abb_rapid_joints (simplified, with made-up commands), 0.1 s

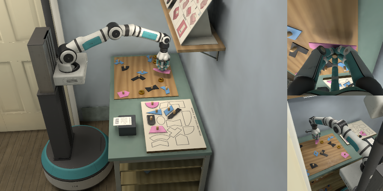R joints -16 65 49 -3 69 87, 745 188 91, -4 -7 -100, 36 -93 5, 10, tips 0 -13 146, 11 -4 146, 7 10 146, -8 11 146, -13 -4 147. Torso joints 673. Base. Camera 446 -1825 1353, 6 80 -60, 100 -8 -1
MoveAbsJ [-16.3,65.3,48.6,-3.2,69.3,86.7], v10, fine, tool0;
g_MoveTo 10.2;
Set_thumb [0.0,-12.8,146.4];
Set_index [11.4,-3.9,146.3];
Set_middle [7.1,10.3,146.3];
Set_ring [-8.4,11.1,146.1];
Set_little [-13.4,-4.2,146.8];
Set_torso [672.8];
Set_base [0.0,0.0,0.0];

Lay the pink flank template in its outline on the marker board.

MoveAbsJ [-14.7,64.8,49.2,-3.1,68.4,75.2], v150, fine, tool0;
g_MoveTo 0.0;
Set_thumb [0.0,-0.2,139.1];
Set_index [-6.3,1.8,134.6];
Set_middle [-3.4,-4.2,135.3];
Set_ring [1.7,-2.8,135.0];
Set_little [6.3,1.9,134.2];
Set_base [-0.2,0.2,0.0];
